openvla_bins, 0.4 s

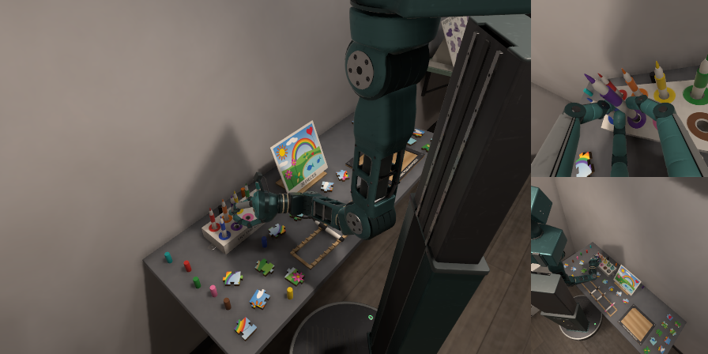R -94 116 1059, -83 26 50, 56 33 76, 13, tips 0 -14 151, 17 10 153, -10 6 151. Base. Camera 873, -7 -77 -64

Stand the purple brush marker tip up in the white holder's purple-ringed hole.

128 131 130 129 126 131 0 128 128 128 128 128 127 128 129 128 128 128 128
